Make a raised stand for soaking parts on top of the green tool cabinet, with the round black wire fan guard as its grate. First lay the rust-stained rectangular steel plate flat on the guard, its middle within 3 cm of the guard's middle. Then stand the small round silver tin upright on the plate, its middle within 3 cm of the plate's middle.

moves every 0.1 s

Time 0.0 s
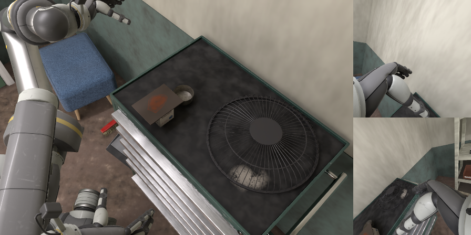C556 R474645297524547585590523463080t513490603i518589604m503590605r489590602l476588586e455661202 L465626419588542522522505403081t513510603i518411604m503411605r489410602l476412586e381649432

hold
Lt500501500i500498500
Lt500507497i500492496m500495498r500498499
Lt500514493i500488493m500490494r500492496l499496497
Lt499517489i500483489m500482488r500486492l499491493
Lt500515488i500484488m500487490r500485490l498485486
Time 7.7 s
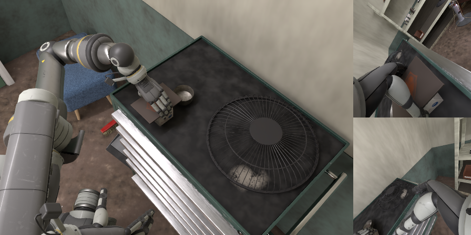C556 R474645297524547585590523463080t513490603i518589604m503590605r489590602l476588586e455661202 L480705398519597512436503577081t513513601i517403599m503409603r489406599l476412586e393691443

hold
hold
L499502501
L499501501
L500499501t501477505i500518506r500506502
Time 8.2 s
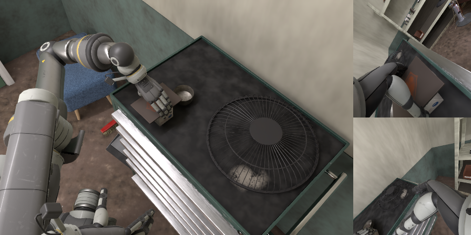C556 R474645297524547585590523463080t513490603i518589604m503590605r489590602l476588586e455661202 L480705398519597512436503577081t513514601i517403599m503408603r489406600l476412586e393691443

L500497501
L499494501
L499490500t498477504i501516505
L500489500
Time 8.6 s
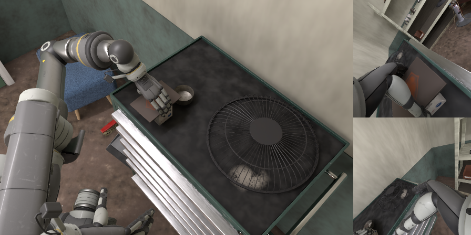C556 R474645297524547585590522463080t513490603i518589604m503590605r489590602l476588586e455661203 L480702399519597512436503577081t515514601i517404600m503410604r489407600l476412586e394691443

L501492500t496477505m501510502
L500494500
Lt495477504
hold
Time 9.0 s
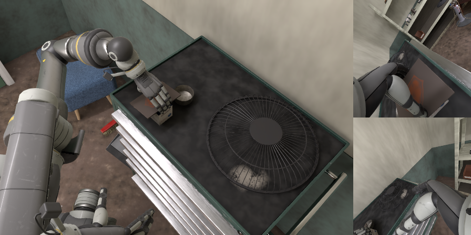C556 R474645297524547585590522463080t513490603i518589604m503590605r489590602l476588586e455660203 L480700399519597512436503577077t509505604i518414603m504417605r489411601l476412586e395690443

Lt503469502i499521505m500515499r500508502l500502501
L501504500t505471501i499520503m499512499l500505503
Lt505472502i499522501m499514499l500507504
Lt505483502i500513500m499507500l501508504
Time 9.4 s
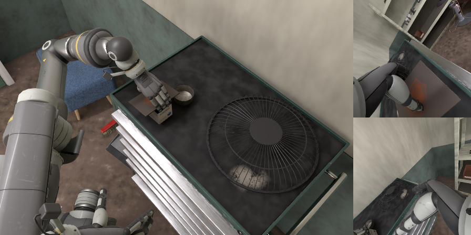C556 R474645297524547585590523463080t513490603i518589604m503590605r489590602l476588586e455661202 L480699398519597513436502577060t507497605i517423606m503426605r489418603l476418589e396690443

Lt506491502i500509500m500504500r500500499l501509504
Lt506496501i500506500m500502500r500499499l500509502
Lt506499501i500504500m500501500l500506501
Lt506501500i500503500r500501500
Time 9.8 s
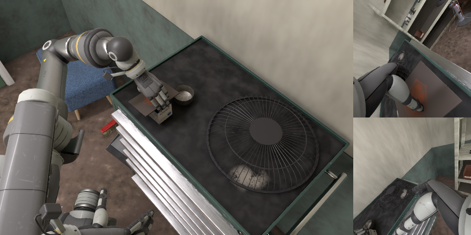C556 R474645297524547585590523463080t513490603i518589604m503590605r489590602l476588586e455661202 L480699398519597513436502577062t507499606i517423605m503426606r489417602l477428592e396690443

Lt506503500i500502500m500500499r500501500
L501505500t506503500i500501500
L502503499t505502500
L503503497t505501499i501495500m500493500l500491498
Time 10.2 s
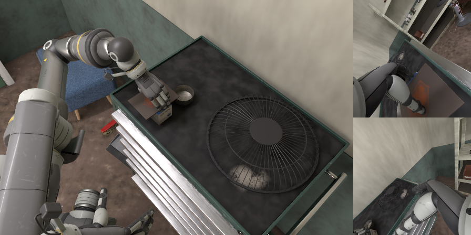C556 R474645297524547585590523463080t513490603i518589604m503590605r489590602l476588586e455661202 L481699398519597513436502577066t509504605i517424605m504426605r489418602l477427591e396690443

L504503495t505504499i501492500m500489500r500497500l500489497
L505503494t506502500i500492500
L505503495t506500501i500496500m500495500l500495498
L503503497
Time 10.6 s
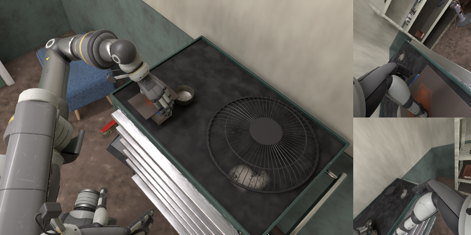C556 R474645297524547585590523463080t513490603i518589604m503590605r489590602l476588586e455661203 L483700396519597513436503577081t512511603i518415605m503415605r489415602l477417588e399688444

L501502498t505495502
Lt504494502
Lt504493502
Lt504493502
Lt503493502
Lt503492502
L501503498
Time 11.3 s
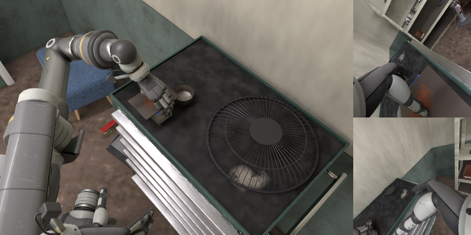C556 R474645297524547585590522463080t513490603i518589604m503590605r489590602l476588586e455661203 L483699396519597513436503577081t513509604i518415606m503415605r489415602l477416588e399688444

L502504497t503492502
L504504495t503492502
L505504494t503491502
L505504495
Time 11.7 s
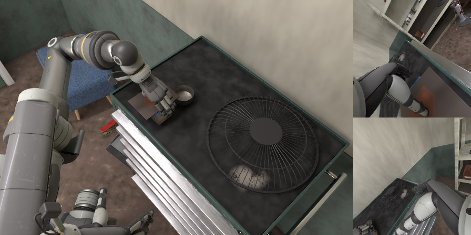C556 R474645297524547585590523463080t513490603i518589604m503590605r489590602l476588586e455661203 L484699394519597513436502577081t513508604i518415606m503415605r489415602l477416588e401687444

L504504495t502490502
L503504496
Lt502490502
hold
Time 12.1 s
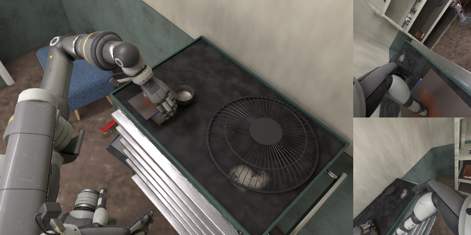C556 R474645297524547585590522463080t513490603i518589604m503590605r489590602l476588586e455661202 L485699393519597513436502577079t513507604i518415606m503415605r489415602l477416588e403687444

Lt503490502
Lt503489502
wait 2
L501500500
L500496500t503490502
L496493504498500498500
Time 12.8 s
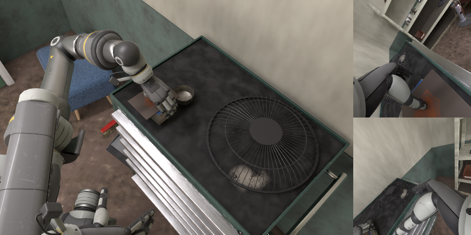C556 R475645297524547585590523463080t513490603i518589604m503590605r489590602l476588586e455661202 L485698393519597512436503577070t515498606i518415606m503415605r489415602l477416588e403686444

L492491511497500497500t500501500
L487492519494500495500t498507499e474517496
L484496523492500494500t497508499
L483500524492500493500t498506499
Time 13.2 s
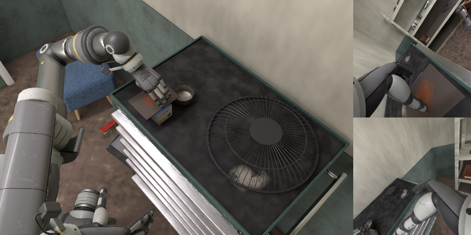C556 R474645297524547585590522463080t513490603i518589604m503590605r489590602l476588586e455660202 L479695401527596503437515576076t513504605i518415606m503415605r489415602l477416588e393693442

L485503522493500494500t499503499
L491508514496500497500
L497513505499500499500
L502510498t500501500
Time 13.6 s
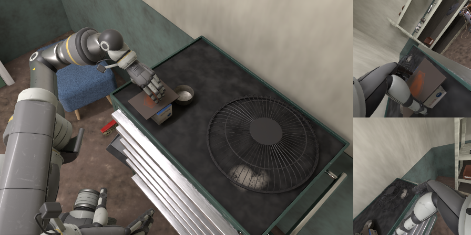C556 R474645297524547585590523463080t513490603i518589604m503590605r489590602l476588586e455661202 L476699406532595498438522575078t513505605i518415606m503415605r489415602l477416588e383698439

L505505495
L506502494
L506500493
L506500493
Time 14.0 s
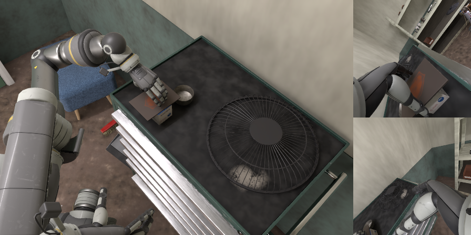C556 R474645297524547585590522463080t513490603i518589604m503590605r489590602l476588586e455660202 L479699403532595498438522575080t513508604i518415606m503415605r489415602l477416588e385697440

L505500494t500497501
hold
L501500499t500496501
hold
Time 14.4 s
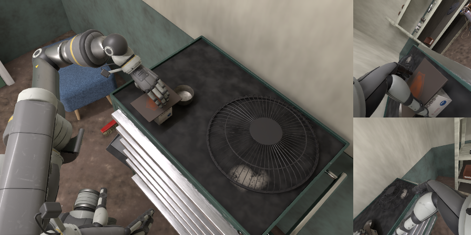C556 R474645297524547585590522463080t513490603i518589604m503590605r489590602l476588586e455661202 L480699402532595498438522575080t513508604i518415606m503415605r489415602l477416588e386696440

Lt500496501
hold
Lt500496500
Lt500498500i500498499m500498500r500497500l499498499
L500499499501500501500t500503499i500495498m500495500r500494500l499495497
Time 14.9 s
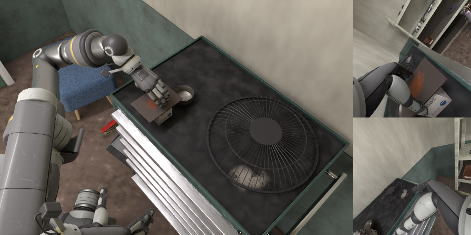C556 R474645297524547585590523463080t513490603i518589604m503590605r489590602l476588586e455661202 L480699402532595498438522575078t513506604i518415605m503415605r489415602l477416588e386696440

L500497499503500503500t499508497i500492497m500491498r500491498l500493496
L500495498504500504500t499513494i500490495m500490496r500490495l500491493
L500496498504500503500t499513494i500489494m500489494
L500496499504500503500t500512493i500488492m500490493r500491494l499491493e510497503
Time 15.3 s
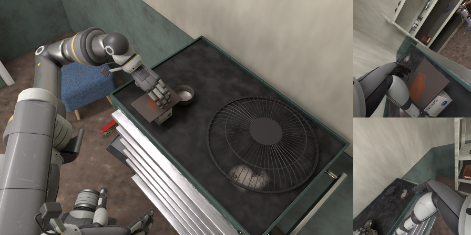C556 R474645297524547585590523463080t513490603i518589604m503590605r489590602l476588586e455661202 L480698402527596503437515576081t512517599i518405601m503404602r489404598l477409583e389694441

L500496499504500504500t500511492i500488491m500488491r501490494l498490491e512497503
L501496498504500504500t501510491i500489491m500490492r500488492l497488488
L500496498504500503500t501507494i500493494m500492494r500490493
L500495499503500503500r500494495
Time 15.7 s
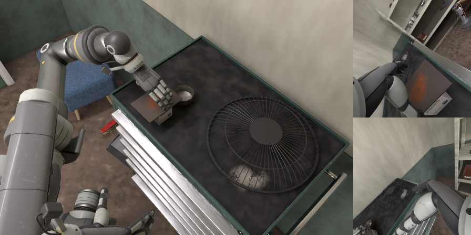C556 R475645297524547585590523463080t513490603i518589604m503590605r489590602l476588586e455661203 L479696401522597509436507577081t513530590i518391590m503391592r489391590l475397573e394692443

L499496499503500503500t500501498l499497497
hold
hold
L500500500
hold
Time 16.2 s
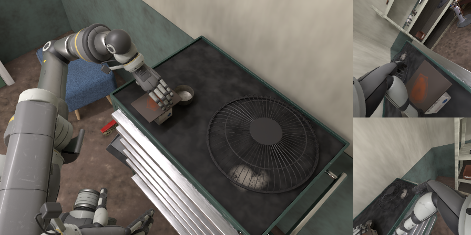C556 R474645297524547585590522463080t513490603i518589604m503590605r489590602l476588586e455661203 L479695401520597512436504577081t513531588i518390590m503389591r490389588l474395569e396690443

hold
L501506499
L501513498499500500500
L501519498
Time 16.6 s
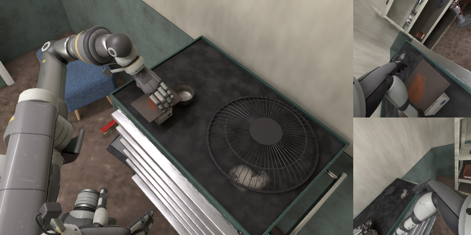C556 R474645297524547585590523463080t513490603i518589604m503590605r489590602l476588586e455661203 L480699400520597511436504577081t513531588i518390590m503389591r490389588l474395569e395691443

L501521499499500499500
L500519501
L498513502
L499506501
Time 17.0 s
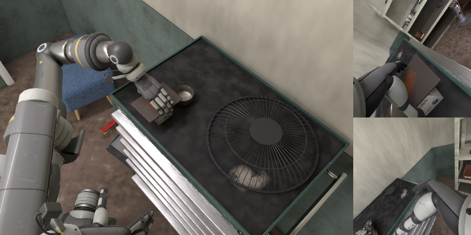C556 R474645297524547585590523463080t513490603i518589604m503590605r489590602l476588586e455661203 L479706401520597510436505577081t513531588i518390590m503389591r490389588l474395569e390692442

hold
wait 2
Lt500497504i500503503m500504503r500504503l501502503
Lt500494507i500507506m500507506r500508506l502505506
Lt500490509i500510508m500510508r500511508l502508508
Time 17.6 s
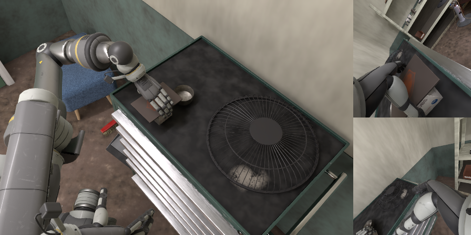C556 R474645297524547585590523463080t513490603i518589604m503590605r489590602l476588586e455661203 L479706401520597510436505577081t513529592i518393592m503393594r490392591l475396572e390692442

Lt500490507i500511508m500511508r500511508l502509509
Li500499499m500512507r500511507l501510508
Lt500501500m500512506r500504503l500510508
Lt500502498i500507504m500501500r500502501l500503503
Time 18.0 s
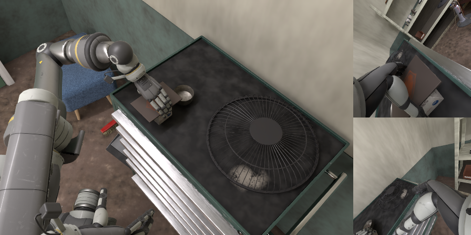C556 R474645297524547585590523463080t513490603i518589604m503590605r489590602l476588586e455661203 L479706400521597510436505577081t513522597i518395594m503403602r489401598l476408583e390692442

Lt500490504i500514507m500502499r500504501
Lt501475509i499520509m500503499r500505502
Lt501474509i500519507m500508501r500505502
Lt502475507i500522507m500511503r500505502l500501501
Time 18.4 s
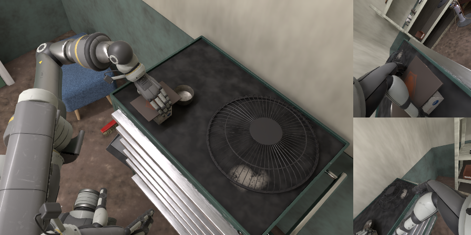C556 R474645297524547585590522463080t513490603i518589604m503590605r489590602l476588586e455661203 L479705400521597510436505577081t512516600i517402598m503406601r489404599l476408583e390692442

Lt502474505i500522507m500512503r500506502l500504503
Li500522507m500512503r500507502l500505503
hold
hold
L499502501
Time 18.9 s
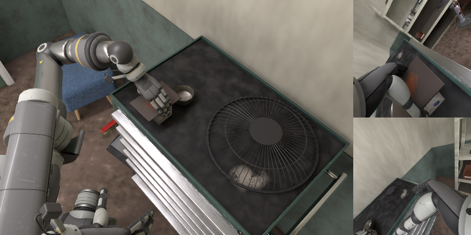C556 R474645297524547585590523463080t513490603i518589604m503590605r489590602l476588586e455661203 L480705400521597510436505577081t512513601i517404600m503409603r489407600l476413586e391692442

L499501501
L499499501
L499497501
L500497500
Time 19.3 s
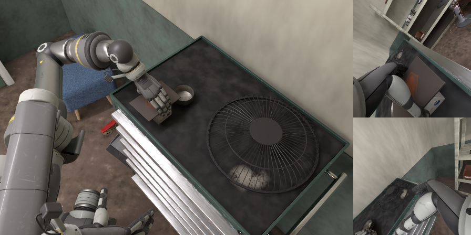C556 R474645297524547585590523463080t513490603i518589604m503590605r489590602l476588586e455661203 L479705401520597510436505577081t514513601i517404600m503409603r489407600l476413586e391692442

L500496500
L500496500t498477504r500505502
hold
Lt495478504
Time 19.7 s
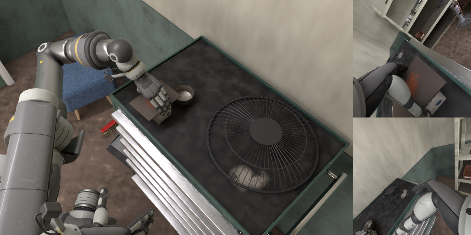C556 R474645297524547585590522463080t513490603i518589604m503590605r489590602l476588586e455661203 L479704401520597510436505577081t516513602i517404600m503408603r489407600l476413586e391692442

Li501521506r501507502
hold
Lt494477504
hold
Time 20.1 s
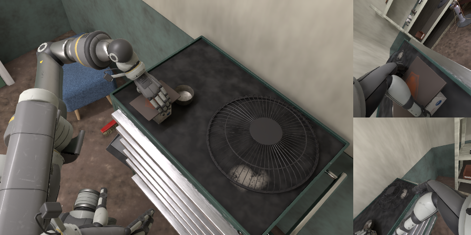C556 R474645297524547585590522463080t513490603i518589604m503590605r489590602l476588586e455661203 L479704401520597510436505577081t514514601i518404600m503408604r490407600l476413586e391692442

L500497500
L500496500
L500496499e502503501
L499497499
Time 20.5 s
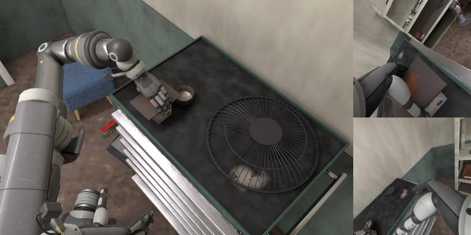C556 R474645297524547585590523463080t513490603i518589604m503590605r489590602l476588586e455661203 L479703401520597510436505577081t513515601i518404600m504409604r490407600l476413586e392692442

hold
L500498500t497478504i500519506m500511502
hold
L500498500
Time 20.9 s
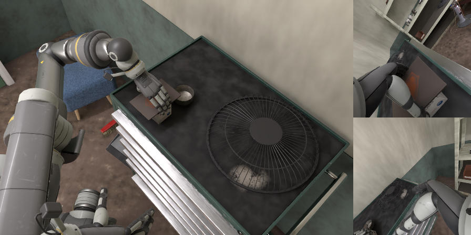C556 R474645297524547585590523463080t513490603i518589604m503590605r489590602l476588586e455661202 L479703401520597510436505577081t513515601i518404600m504409604r490407600l476413586e392692442

hold
L500497499
Lr500508503
hold
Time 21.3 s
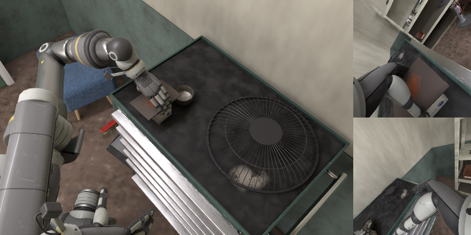C556 R474645297524547585590523463080t513490603i518589604m503590605r489590602l476588586e455661203 L479702400520597510436505577081t512515601i518406601m504409604r490408601l476413586e392692442

hold
L499502501500500499500t498478504i500516504r500508502
L499505501499500498500
L500507500498500498500
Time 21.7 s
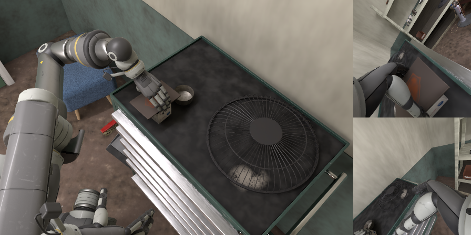C556 R474645297524547585590523463080t513490603i518589604m503590605r489590602l476588586e455661202 L479702401521597510436506577081t511516601i518407601m504410605r490409601l476413586e391692442

L500509500497500498500
L500510501496500497500t501478504i500515504
L500511501496500497500t503478505
L501511500496500497500
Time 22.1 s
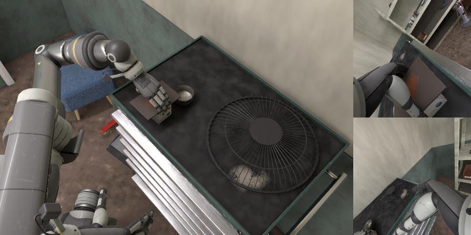C556 R474645297524547585590523463080t513490603i518589604m503590605r489590602l476588586e455661202 L479704401524597507436510576081t509516601i518405601m504409604r490407601l476413586e389693441

L501509500496500497500t505478505m499511501r500510503
L501509500t505470505i499520505m500510500r500505502
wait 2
Lm500510501r500507502
hold
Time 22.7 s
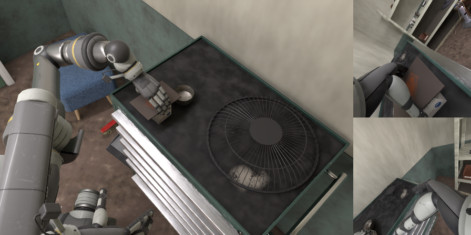C556 R474645297524547585590523463080t513490603i518589604m503590605r489590602l476588586e455661202 L479704401526596506436512576081t509514601i517405600m504408604r489406601l476413586e388694441

hold
L501507500499500501500
L501505500502500503500
L501503500502500503500
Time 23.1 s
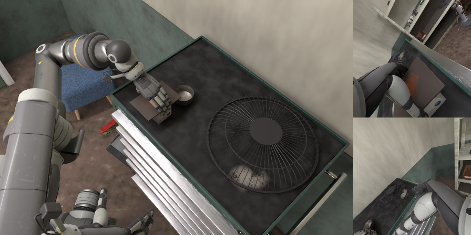C556 R474645297524547585590523463080t513490603i518589604m503590605r489590602l476588586e455661202 L479704401522597510436507576081t511514601i517405600m504408604r489406601l476413586e390693442

L501502499502500502500
Lt501472504
L500501500
hold
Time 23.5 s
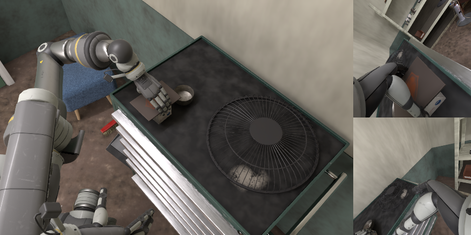C556 R474645297524547585590522463080t513490603i518589604m503590605r489590602l476588586e455661203 L479704401520597511436504577081t512514601i517404600m504407604r489406601l476413586e391692442

Lt499472504r501507502
hold
Rr500499500 Lt498472504i501521506
Ri501500500m501500500r500483501l501493503
Ri502500500r501456489l503469505
Rm502500500r502447464l506449489 Lt497472504
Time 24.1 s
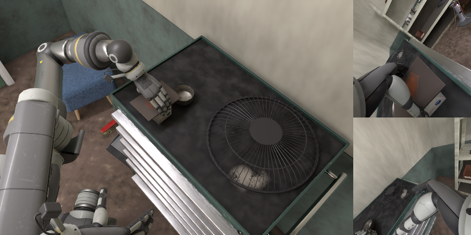C556 R474645297524547585590522463080t513490603i519589604m504590605r490571602l477578590e455661203 L479704401520597511436505577081t511514601i518404600m504407604r490406601l476413586e391692442

Rr502463455l505454465
Rr501486465l504476460
Rl501496474 L500502500
Rr500500496
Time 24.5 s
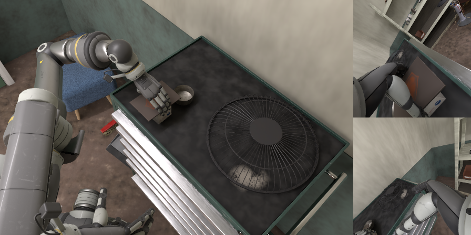C556 R474645297524547585590522463080t513489603i520589604m505590605r491533557l482533553e455661203 L479704401520597511436505576081t510514601i518404600m504407604r490406601l476413586e391692442

R501501501t500501500i500496501m500498500r500500498l500500498 L500503500t502477505i500516505m500508501r500506502
R507507504501501502500t500505501i500492501m500495500l500500499 L501502500t499493502i500505502m500503500r500502501
R513514509503501505500t500508501i500489501m500492500 L501501500t501500500i500499500m500499500r500499500
R521522516504502508500t500510501i500489500m500490500 Lt500500499l500499499
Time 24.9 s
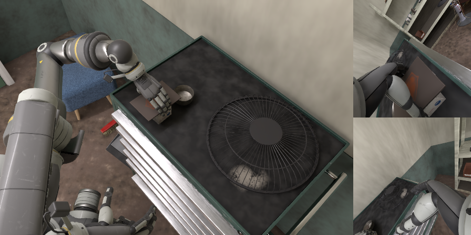C556 R477648299523546586589527462076t513494604i520581606m505585605r491533556l482533550e457662204 L479704401520597511436505576081t510516601i518403600m504406603r490405600l476413586e391692442

R527529522505503511500t500511500i500490500m500489500 Lt500500499i500500499m500499499r500499499l500498499
R529535528507504513500t500511500i500490500m500489500 L500501500t500501500i500500499m500499499r500499499
R526537530508504514500t500511500i500489500m500489500 Lt500503499i500498498m500497498r500497498l500497498
R520536532509504515500t500511500i500489500m500489500 Lt500507496i500493495m500492495r500493495l500493495
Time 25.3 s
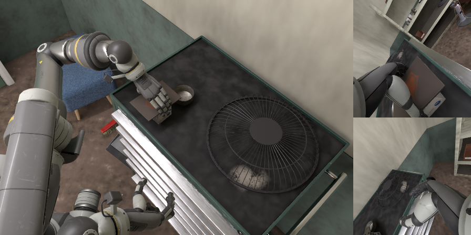C556 R489662311519541589580547462050t513507604i520568606m505572605r491533555l482533550e467671212 L479704401521597511436505577081t510518600i518401598m504404602r490403599l476411585e391692442

R515535534509505516500t500512500i500490500m500488500 Lt501510492i500491493m500490493r500494495l499490492
R509534536508505516500t500511500i500495500m500490500 Lt501511490i500490492m499490492r500493494l498488490
R504532536508504516500t500503500i500497500m500495500 L500499500t502508493i500494495m499491492r500491493l498490489
R498529536509504516500t500503500m500497500e515517528 L500493500t502504496r500492494
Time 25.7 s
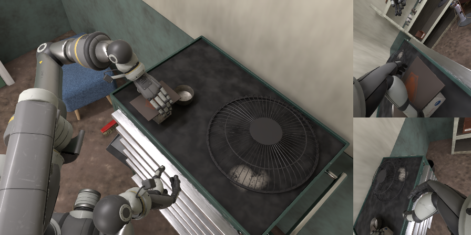C556 R493677326516533593563569465028t513519605i520559606m505559605r491533555l482533550e476680224 L479704401521597511436505576081t511530590i518391590m503393594r490395592l475399574e391692442

R494528537509505516500t500502499i500497499m500498499 L501486501r500494495
R491526538508505516500t501511497i500493498m500494498r500501498l501500498 L503478505e513499503
R488525538509504516500t500501500i501500500m500499500r500501500l501500500 L506470509r500499499
R486523538509504516500t500505499i500498500m500497500r500500499l500500499 L510464514
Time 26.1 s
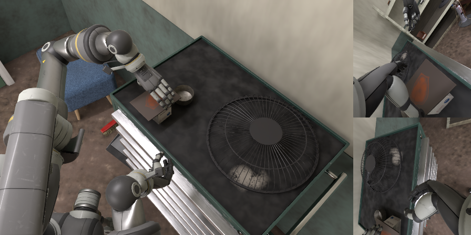C556 R490688344515524596541587472017t513525603i520554604m505555604r491534554l482533549e482688238 L481695403521597511436505576081t513531589i518390590m503390591r490389588l474395570e396690443

R484521538509504516500t499496501i500504501m500503501r500500501l500500501 L511463517500500501500
R482520539508505516500 L509471515
R480519539508505516500 L506481509
R480517537508504515500t500498501i500501500 L503490504
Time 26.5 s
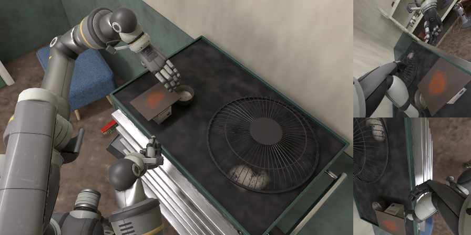C556 R482697361517515597516597482024t513522604i520558605m505558605r492534555l482533550e484699255 L485682409520597511436505577081t513531589i518390590m503390591r490389588l474395570e404686444

R481515534508503514500
R485512526506503511500
R491508517504502507500
R495504508 L500500500
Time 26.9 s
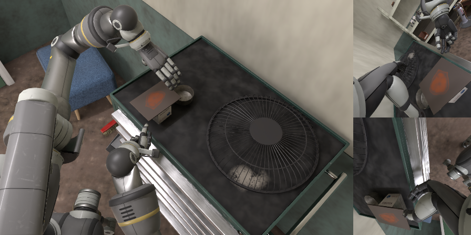C556 R476702373520509598499600491025t513520605i520558605m505558605r492534555l482533550e483707265 L485681409520597511436505577081t513531589i518390590m503390591r490389588l474395570e405685444

R498501502501500501500
hold
hold
R502500505t500502500i500499500m500499500
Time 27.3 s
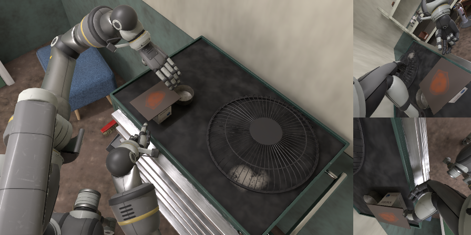C556 R475702374520508598498600492025t513521605i520558605m505558605r492534555l482533550e483707266 L485681409520597511436505577081t513531589i518390590m503390591r490389588l474395570e405685444

R503500511t500504499e502494509
R503500515t501512497i500495499m500495498r500500499l500500499e504487509
R504500516t500501500i500498500m500498500r500500501l500499500e504481508
R504500516t500506498i500497499m500497499r500500499l500500499e504479508
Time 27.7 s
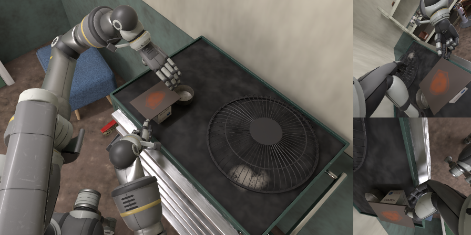C556 R477702380520508598498600492014t513528603i520555605m505555604r492534555l482533550e484702270 L485681409520597511436505576081t513531589i518390590m503390591r490389588l474395570e405686444

R504500515t499495501i500501500m500501501r500500501l501500500e503480508
R504501514t500496501i500501501e502483508
R503500512500499500500e501487508
R501499507
